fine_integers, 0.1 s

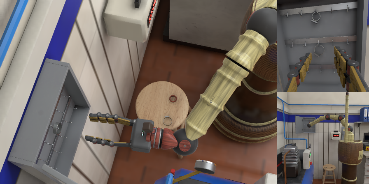R 948 101 1384, 77 -63 5, -63 -78 -3, 53. Camera 948 515 2594, -13 -34 -93, -86 50 -6
94770,10120,138356,17741,-6595,18863,5344

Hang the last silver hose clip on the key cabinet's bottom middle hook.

90810,9828,134965,18213,-7451,18106,5345
